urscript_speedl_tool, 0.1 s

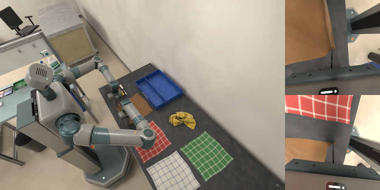R -289 1133 628, -17 98 -10, -84 -20 -50, 2. L -411 1134 833, -17 98 -10, -84 -20 -50, 2. Base. Camera 1150, -10 77 63, 99 13 0

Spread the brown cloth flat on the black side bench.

speedl(in_tool([-0.004, 0.009, 0.011, 0.42, 0.02, 0.00]), a=5) # right
rq_move(255) # right
speedl(in_tool([-0.001, 0.007, 0.011, 0.43, -0.03, -0.01]), a=5) # left
rq_move(255) # left
set_base([0.000, 0.000, 0.00])
